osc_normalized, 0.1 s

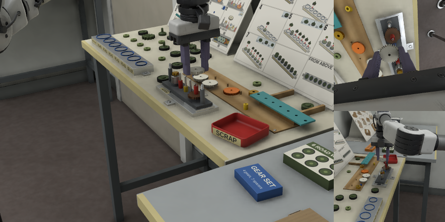R 706 24 94, 0 -1 -100, -96 -28 0, 39. Camera 478 -1053 508, 13 89 -43, 98 -17 -6

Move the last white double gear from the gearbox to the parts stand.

[0.122, -0.029, -0.005, 0.000, 0.000, 0.000, 0.40]
